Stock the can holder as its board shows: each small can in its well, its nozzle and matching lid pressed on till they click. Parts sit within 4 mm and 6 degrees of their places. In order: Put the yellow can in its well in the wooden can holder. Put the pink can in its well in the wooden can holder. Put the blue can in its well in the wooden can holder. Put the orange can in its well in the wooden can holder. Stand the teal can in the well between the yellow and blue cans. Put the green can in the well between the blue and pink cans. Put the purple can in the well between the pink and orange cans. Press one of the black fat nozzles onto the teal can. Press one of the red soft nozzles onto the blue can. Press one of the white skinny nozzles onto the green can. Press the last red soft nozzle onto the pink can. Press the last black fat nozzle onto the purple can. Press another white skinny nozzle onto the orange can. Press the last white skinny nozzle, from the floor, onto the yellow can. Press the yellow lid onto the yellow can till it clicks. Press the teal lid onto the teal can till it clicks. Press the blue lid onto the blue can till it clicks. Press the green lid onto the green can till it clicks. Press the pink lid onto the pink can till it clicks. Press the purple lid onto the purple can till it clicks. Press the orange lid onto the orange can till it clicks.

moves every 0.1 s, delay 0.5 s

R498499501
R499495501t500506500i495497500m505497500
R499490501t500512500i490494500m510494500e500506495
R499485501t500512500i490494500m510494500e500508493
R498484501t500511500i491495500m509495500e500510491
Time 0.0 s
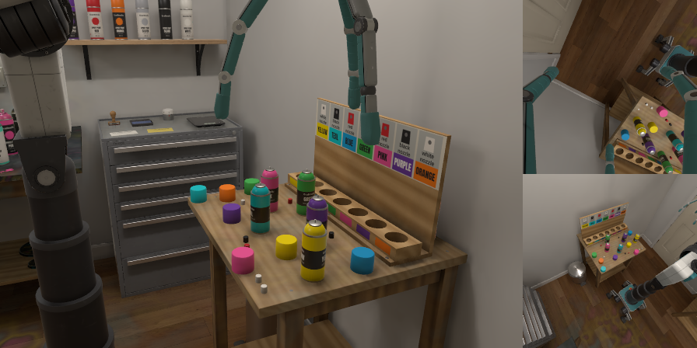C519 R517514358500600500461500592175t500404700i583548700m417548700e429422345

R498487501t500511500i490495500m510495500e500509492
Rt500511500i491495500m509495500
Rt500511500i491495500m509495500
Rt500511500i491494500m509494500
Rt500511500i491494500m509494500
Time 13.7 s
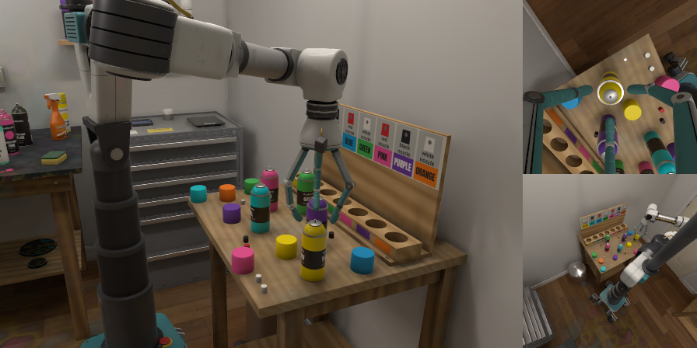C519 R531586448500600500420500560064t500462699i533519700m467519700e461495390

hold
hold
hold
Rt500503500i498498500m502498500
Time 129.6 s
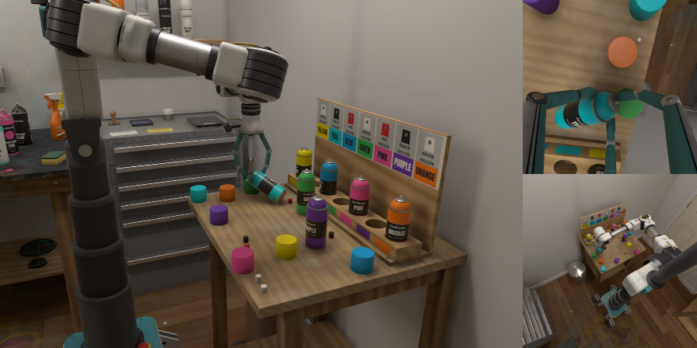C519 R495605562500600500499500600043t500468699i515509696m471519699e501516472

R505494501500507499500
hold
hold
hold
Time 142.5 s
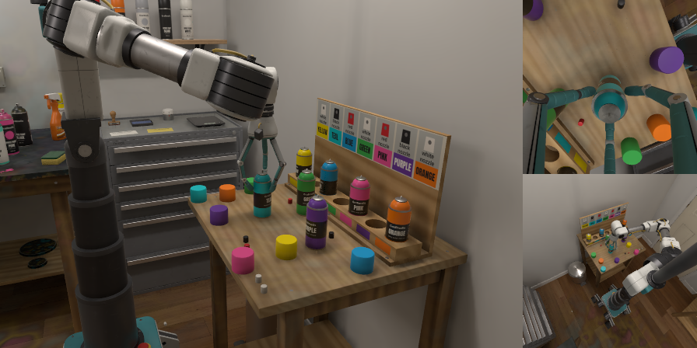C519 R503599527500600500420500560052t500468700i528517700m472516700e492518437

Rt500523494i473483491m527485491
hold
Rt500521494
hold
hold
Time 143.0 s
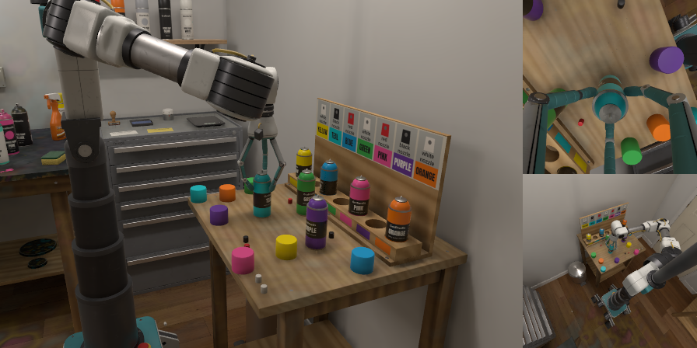C519 R503599527500600500420500560047t500470699i527516699m475514699e492518437

R500488501
R503477504
R514468513
R526466524
R538472534499500500500
R546478542e518488545
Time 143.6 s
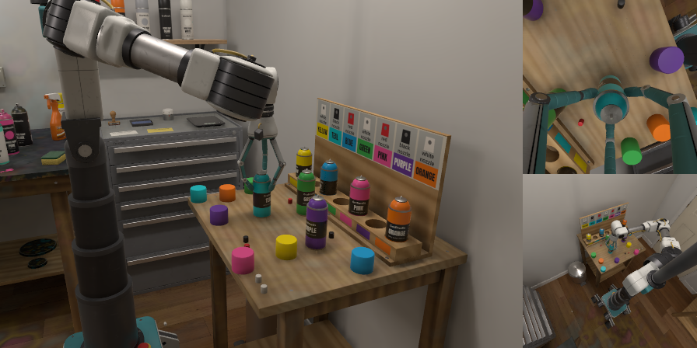C519 R503599527500600500420500560046t500472699i526516699m476515699e492518437

R549484544
R551486545
R551487545
R551488545
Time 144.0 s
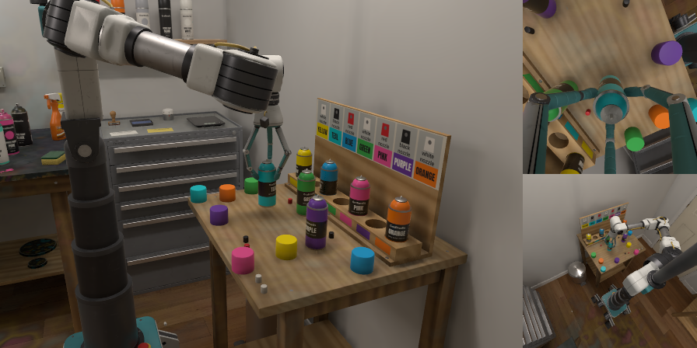C519 R509591531500600500420500560046t500472699i526516699m476515699e494515439

R550488544
R546489541
R536493533
R525498523
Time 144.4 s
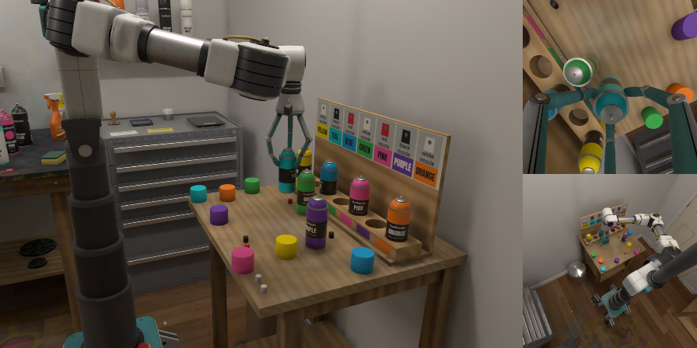C519 R524586545499600499420500560046t500472699i526516699m476515699e500512455

R514500513i473482490
hold
hold
hold
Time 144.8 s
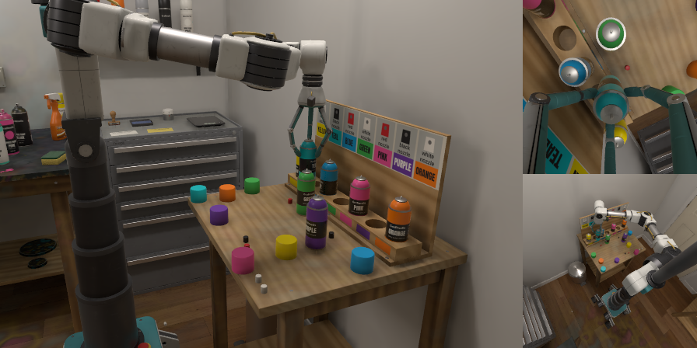C519 R540583559499600499420500560046t500472699i526516699m476515699e502510473

hold
R499504501
R500509502
R500513502e499504505
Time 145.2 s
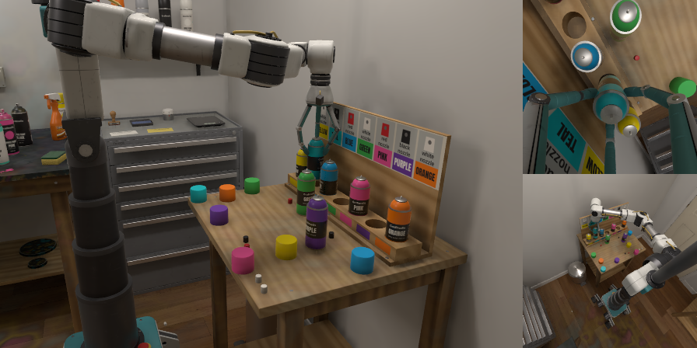C519 R546583563500600499420500560046t500472699i526516699m476515699e502509482

R500515502e499504505
R499518501
R498521501
R498522501
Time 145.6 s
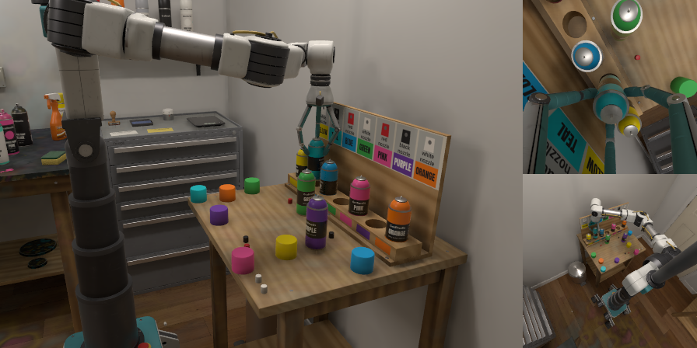C519 R546584563500600500420500560046t500472699i526516699m476515699e502510482

R498521501
R498514501
hold
hold
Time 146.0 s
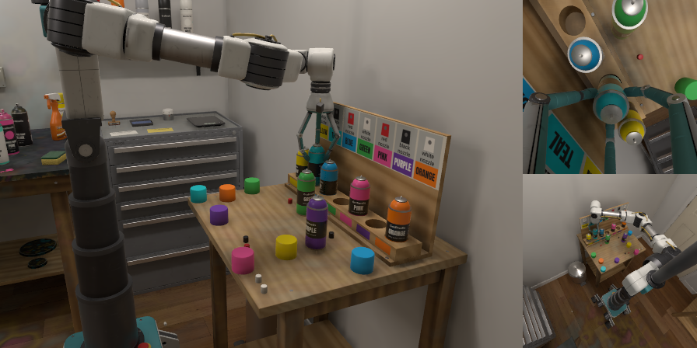C519 R546590564500600500420500560046t500472699i526516699m476515699e502511483

hold
Rt500515496i479486493m520489493
Rt500505499i493495498m507496498
Rt500499500i500501500m499500500
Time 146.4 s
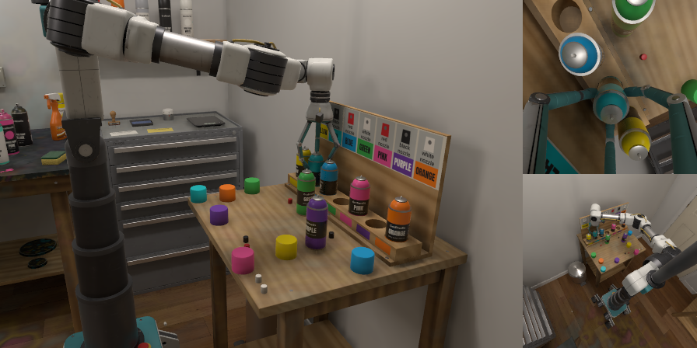C519 R546596564500600500420500560046t500472699i526516699m476515699e501514484

Ri501501500m499501500
Rt500499500i501501500m498501500
Rt500499500i502501500m498501500
Rt500495500i504503500m494503500
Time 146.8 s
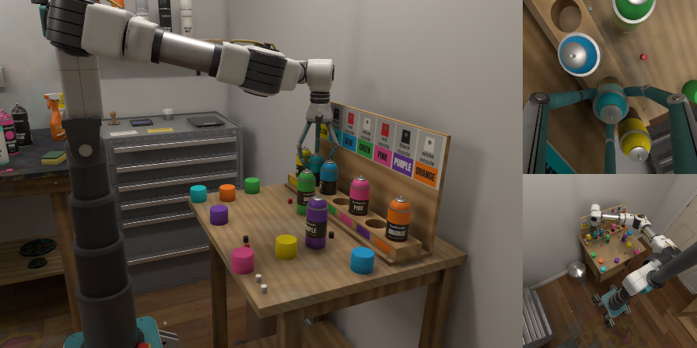C519 R546597564500600500420500560046t500471699i527516699m476515699e501515484

Rt500493500i505503500m494504500
R499499500i503502500m495503500
Ri501500500
hold
hold
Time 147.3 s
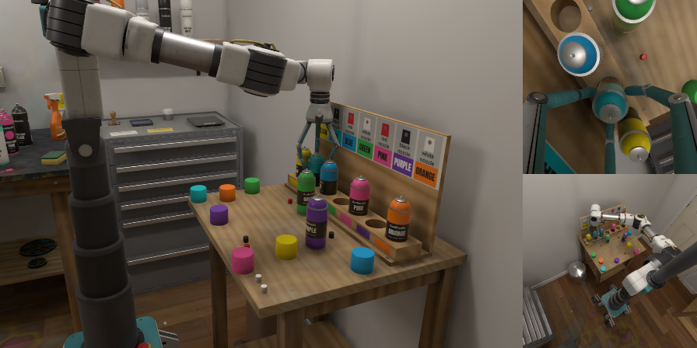C519 R546597564500600500420500560052t500468699i529517699m473516699e501515484

R499489500
R498478499
R497462496
R494454490
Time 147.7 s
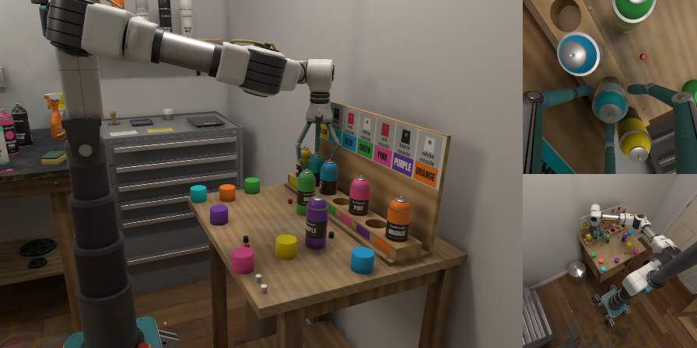C519 R546597564500600500420500560064t500461699i533519699m467519699e501515484

R489457475
R484467460e503486452
R480483447e499493440
R478494442e495498437
R477501442500500501500e491501438
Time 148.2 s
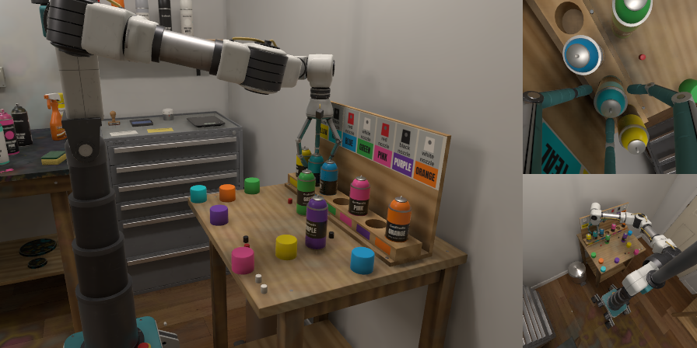C519 R546592563500600500420500560064t500461699i533519699m467519699e501513483

R479504447
R483505458
R487506470
R492504483
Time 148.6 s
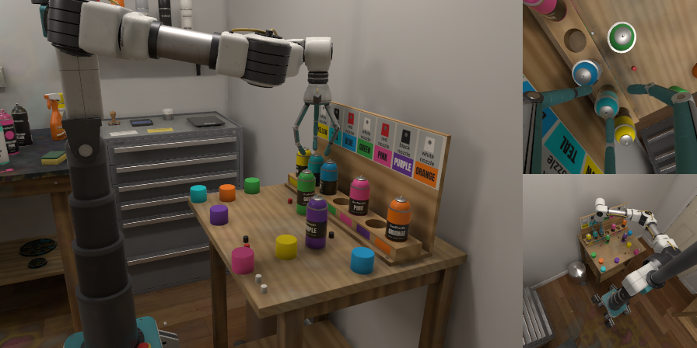C519 R543581553501600500420501560064t500461699i533519699m467519699e503508470

hold
R497500498
hold
hold
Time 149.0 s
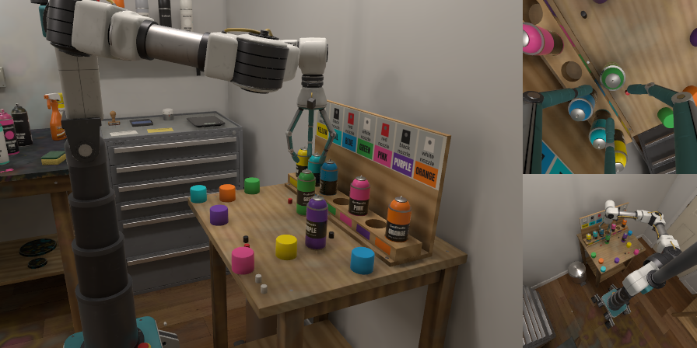C519 R537582536501600500420500560064t500461699i533519699m467519699e500508451

hold
R499509500
R499520500
R499532500
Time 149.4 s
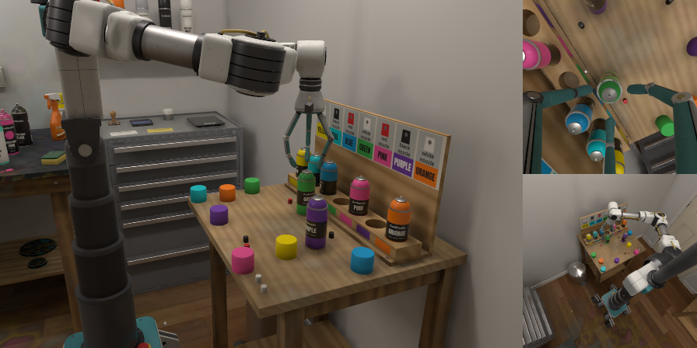C519 R535583531500600500420500560064t500461699i533519699m467519699e498509447

R499537500
R499536500
R498530501
R498519501
hold
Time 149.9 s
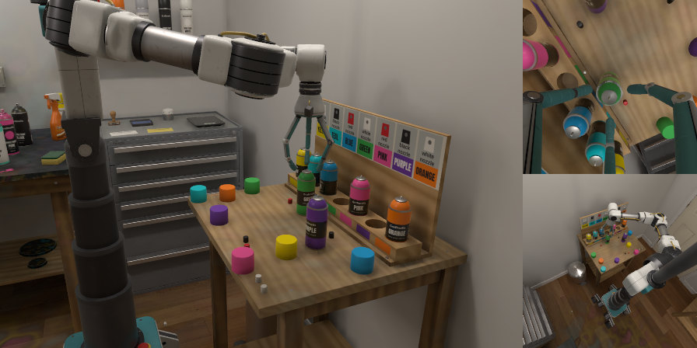C519 R535587531500600500420500560064t500461699i533519699m467519699e498510447

R499503500
hold
hold
hold
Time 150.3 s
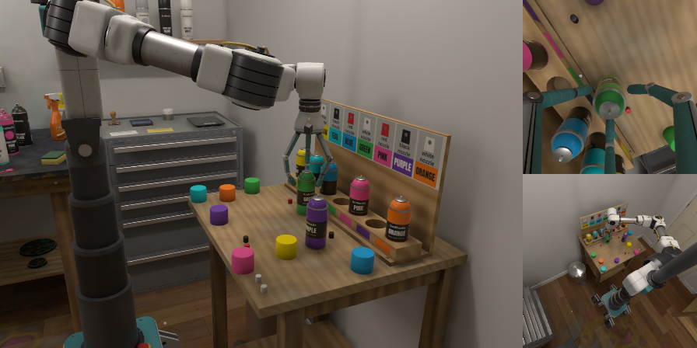C519 R535598531500600500420500560064t500461699i533519699m467519699e497515448

Rt500502500i498499500m502499500
Rt500504500i496498500m504497500
Rt500504500i496498500
Rt500504500i496498500m504497500
Rt500504500i496498500m504498500
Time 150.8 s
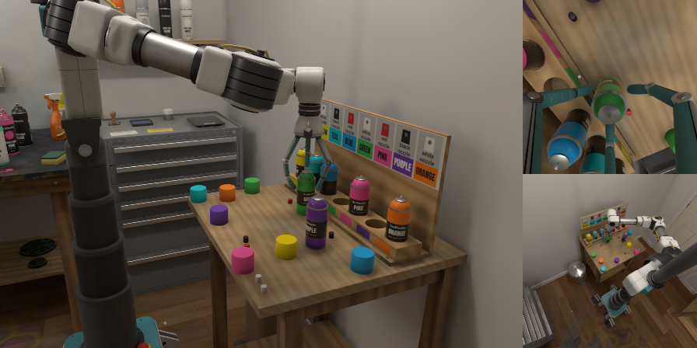C519 R535600531500600500420500560064t500461699i533519699m467519699e497517448

Rt500504500i496498500m504498500
Rt500504500i496497500m504498500
Rt500500501i500499500m501500500
Rt500507498i490494497m510494497
Rt500516496i480489494m520488494
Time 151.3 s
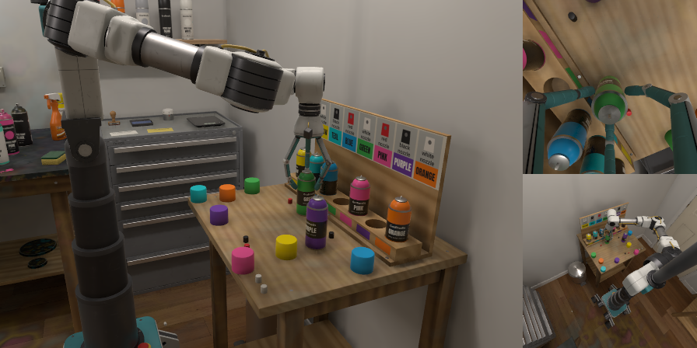C519 R535600531500600500420500560053t500467699i529517699m472516699e497517448

Rt500521494i473485491m526484491
hold
hold
R498487501m526485491
R499475501
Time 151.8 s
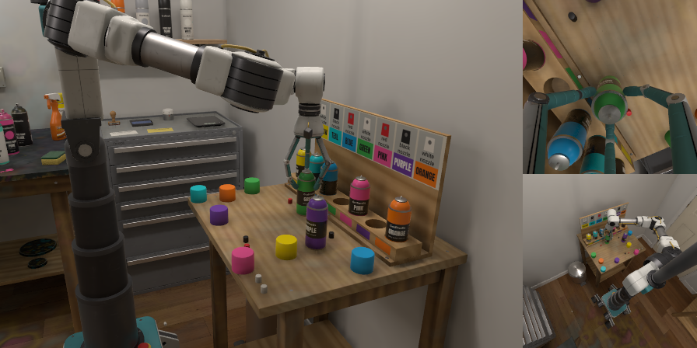C519 R535600531500600500420500560048t500469699i526515699m474515699e497517448

R505459500e504480497
R513450498
R530454496
R545465494
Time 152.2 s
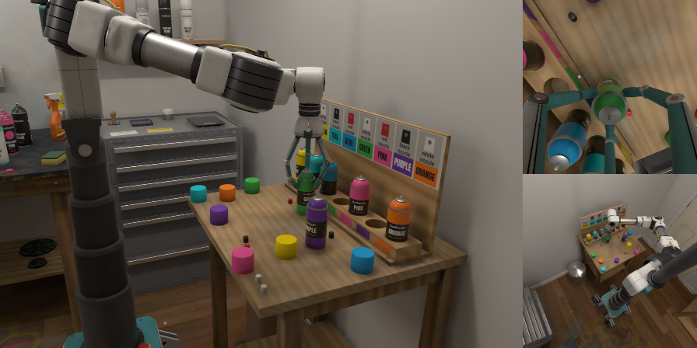C519 R535600531500600500420500560046t500471699i525515699m474515699e497517448

R555480492
R556491492
R546499493
R533503495
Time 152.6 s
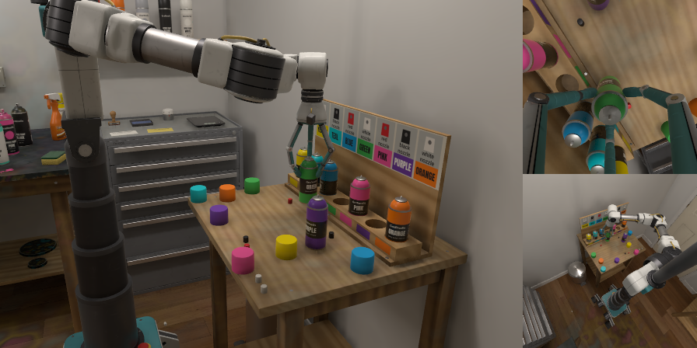C519 R537588531500600500420500560046t500471699i525515699m475515699e498512447

R518503497
hold
hold
hold
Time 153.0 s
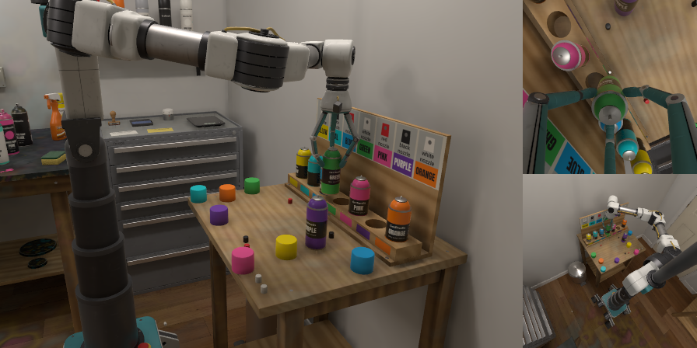C519 R554582528499600500420499560046t500471699i525515699m475515699e500508453

hold
R498504501i474487491m526484491
R498509501
R498514501
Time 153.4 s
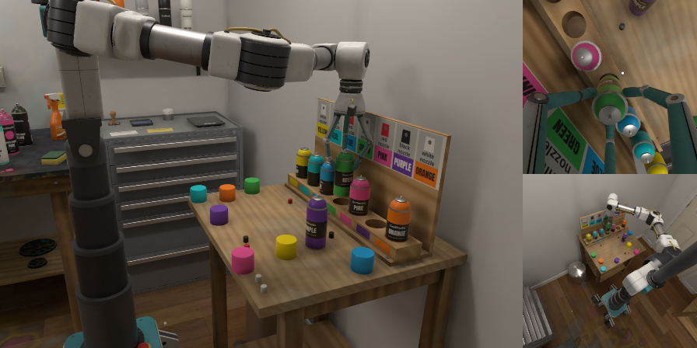C519 R561583527499600500420500560046t500471699i525515699m475515699e501508457

R498515501
R499518501
R499521501e499509504
R499523500e499509504
R498521500e499508503
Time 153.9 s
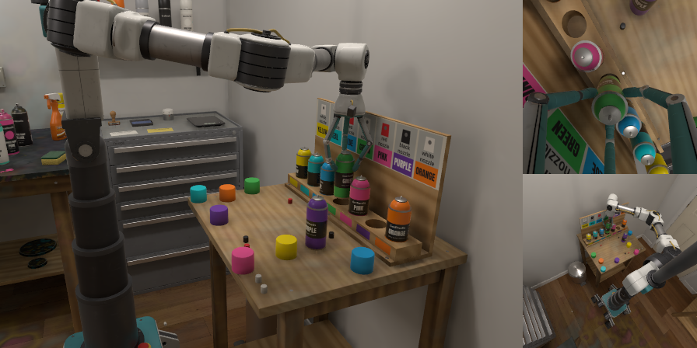C519 R561585527500600500420500560046t500471699i525515699m474515699e501509457

R498514500
hold
hold
hold
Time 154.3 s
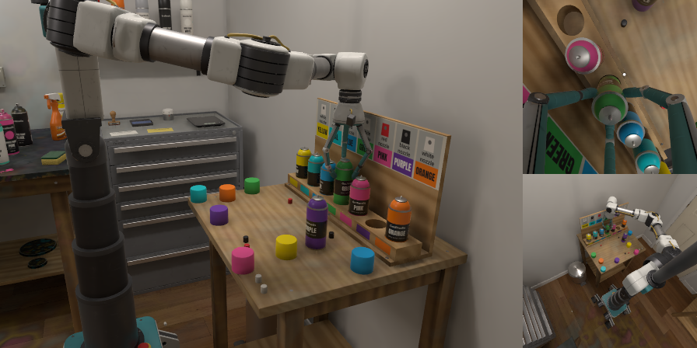C519 R561591527500600500420500560046t500471699i525515699m474515699e501511458

R499500501t500514496i481489494m520489494
Rt500505499i493496499m507496499
R498500501t500499500i501500500m499500500
Rt500499500i501501500m499501500
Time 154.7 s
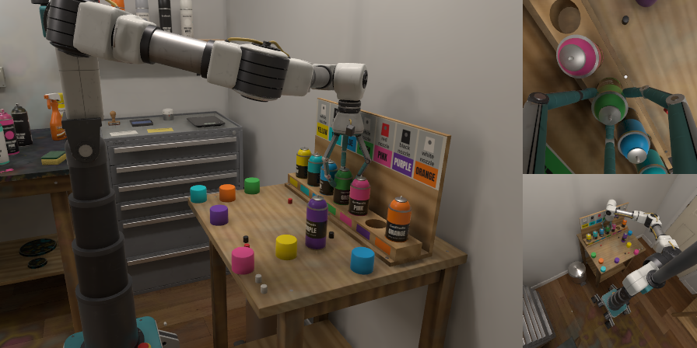C519 R561597527500600500420500560046t500471699i525515699m474515699e500513458

Rt500499500i501501500m499501500
Rt500499500i502501500m498501500
Rt500495500i505503500m495503500
Rt500493500i506503500m495503500
Rt500495500
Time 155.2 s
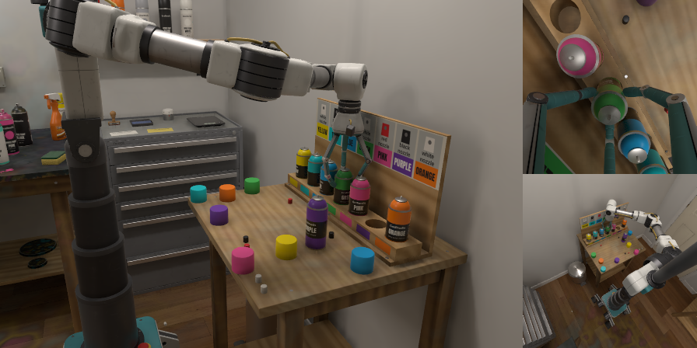C519 R561597527500600500420500560049t500469699i526515699m473515699e500513458

hold
hold
hold
R499487500
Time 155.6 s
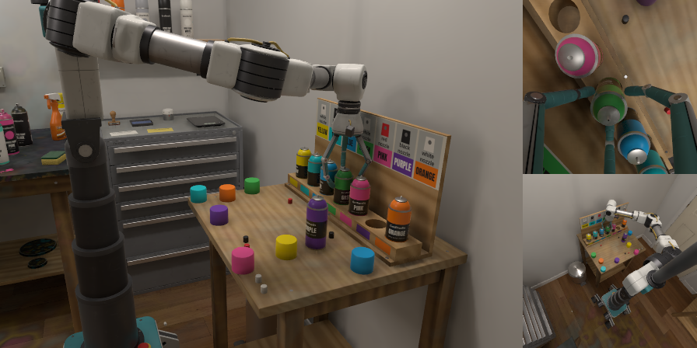C519 R561597527500600500420500560058t500465699i530518699m469517699e500513458

R498475499
R495458494
R490450486
R482457470
R474470456e487487448
R468485445e480491438
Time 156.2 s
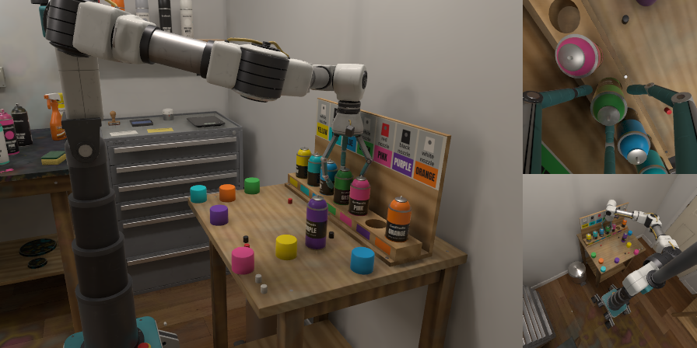C519 R561597527500600500420500560063t500461699i533519699m467519699e500513458

R465495440e474493434
R464500438
R464503438
R465503440
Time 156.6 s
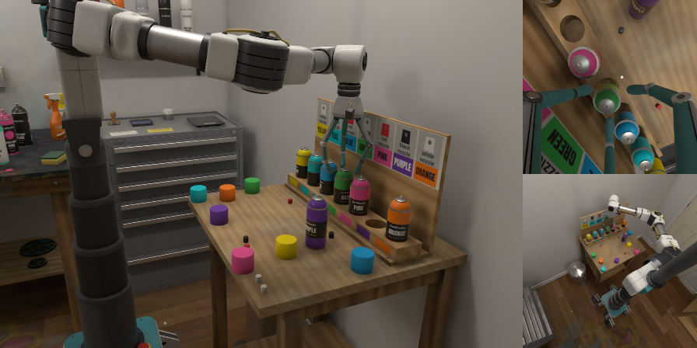C519 R559584524500600500420500560064t500461699i533519699m467519699e500508452

R467502445
R473503455
R480504468
R488503481
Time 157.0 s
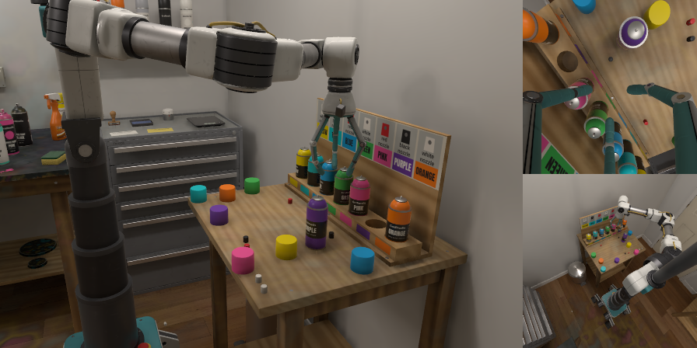C519 R549580505501600500420500560064t500461699i533519699m467519699e493505432

hold
hold
hold
R498499501
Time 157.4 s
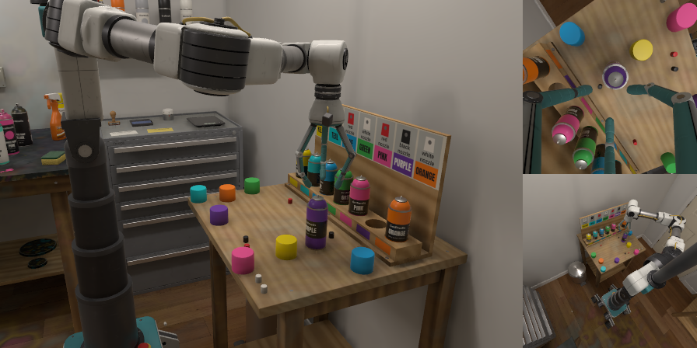C519 R540582487501600500420500560064t500461699i533519699m467519699e482504415

hold
R499501501
R499509501
R499519500
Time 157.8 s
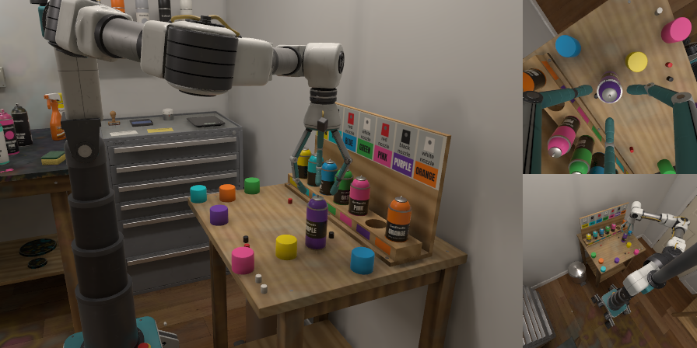C519 R537583482500600500420500560064t500461699i533519699m467519699e479503411

R499530500
R499537500
R499536500
R498530500
R498519500
R498510501
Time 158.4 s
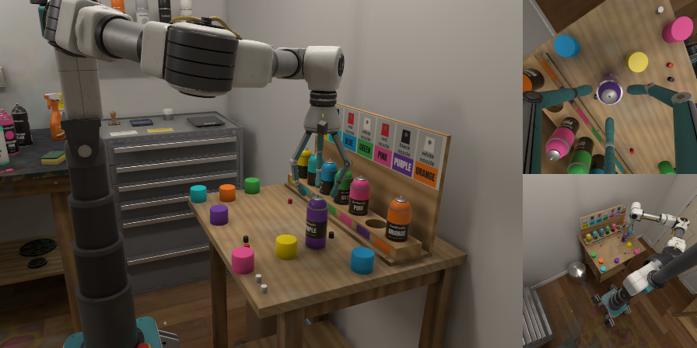C519 R537585482500600500420500560064t500461699i533519699m467519699e479504411

hold
hold
hold
hold
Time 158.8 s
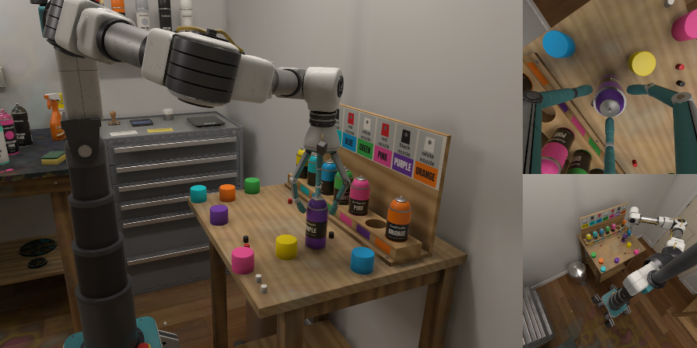C519 R537597482500600500420500560064t500461699i533519699m467519699e479508412

Rt500504500i496498500m504498500
Rt500504500
Rt500504500i496498500m504498500
Rt500504500i496498500m504498500
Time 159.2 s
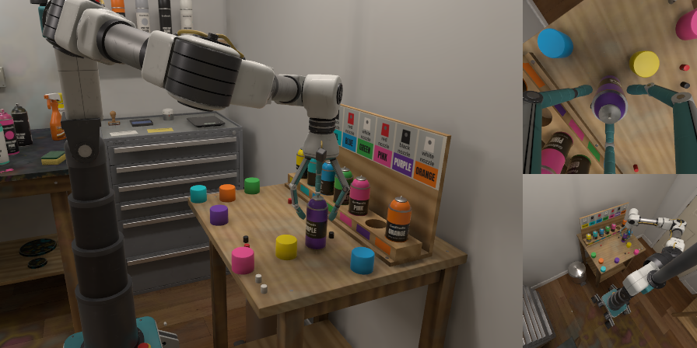C519 R537600482500600500420500560064t500461699i533519699m467519699e479509412

Ri496498500m504498500
Rt500504500i496497500m504498500
Rt500499501i501500500m504498500
Rt500503500i495497499m505497499
Rt500511497i485491496m514492496
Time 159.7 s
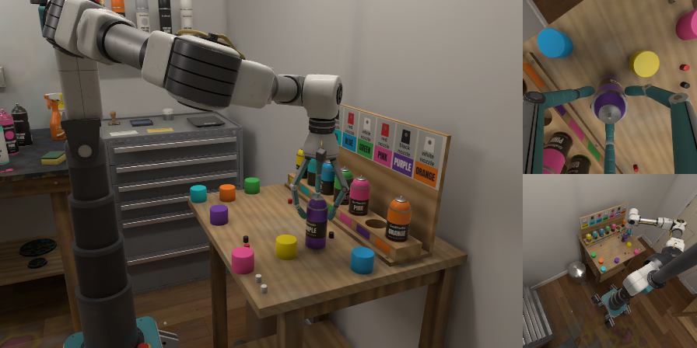C519 R537600482500600500420500560054t500466699i529517699m471517699e480509412

Rt500519495i475486492m524486492
Rt500520494i474485491m526485490
Rt500519495m526485491
hold
hold
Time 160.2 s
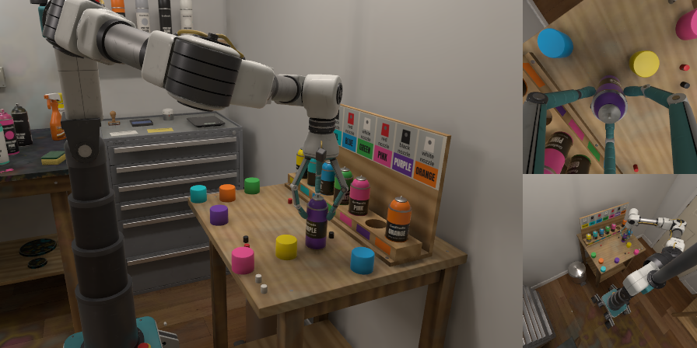C519 R537600482500600500420500560050t500468700i527516699m475515700e479509412

R501489501e501494500
R507479502e503490501
R522472506
R537470510
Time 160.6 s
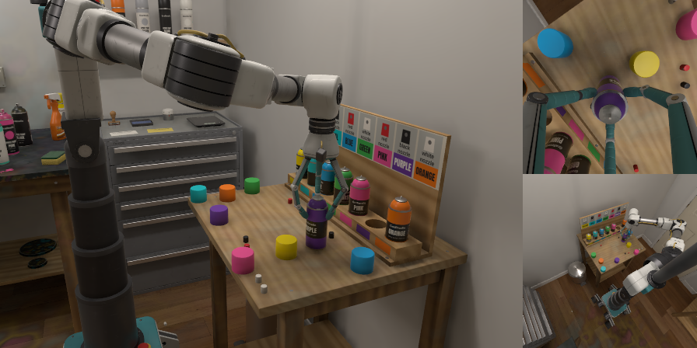C519 R537600482500600500420500560046t500470698i525515699m476515699e479509412

R549470513
R556471514
R558472514
R558472515500500499500
R556474514
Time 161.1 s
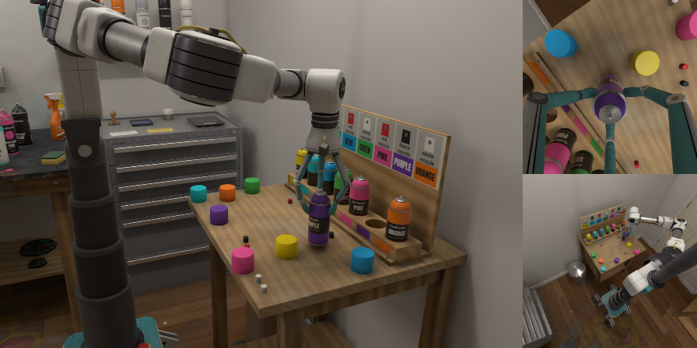C519 R539595482500600500420500560046t500470698i526515699m476515699e481507413

R551480513
R538492510
R523504506
R510507503
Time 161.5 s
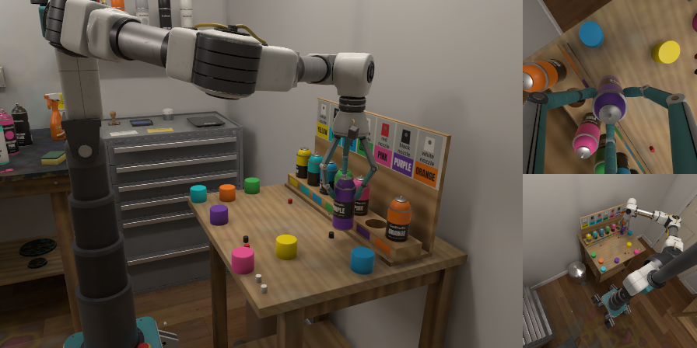C519 R556587486499600500420499560046t500470698i525515699m476515699e489506424

hold
hold
R499499501
hold
